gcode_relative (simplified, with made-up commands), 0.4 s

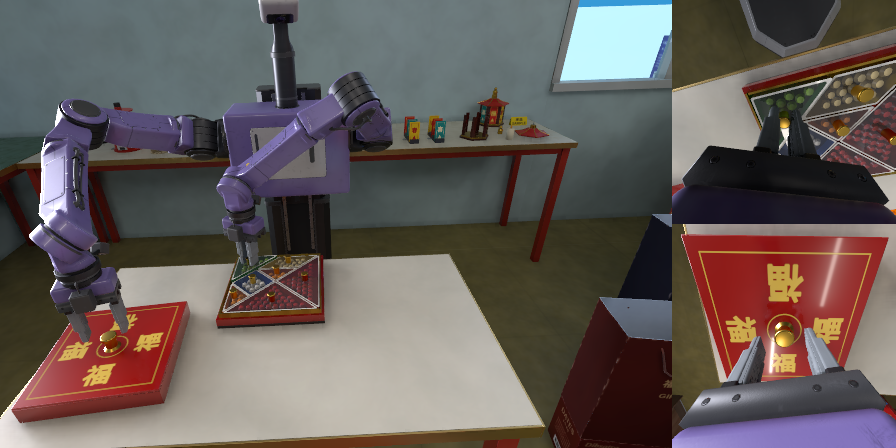R 559 -363 86, 0 0 -100, -26 96 0, 57. L 298 -119 58, 0 0 -100, 45 89 0, 17. Base. Camera 1137 66 606, -88 5 -48, 7 100 -3

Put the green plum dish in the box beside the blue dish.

T2 G91 G1 X0.1 Y-0.2 Z-3.8 A0.0 B-0.1 C0.1 S42.7
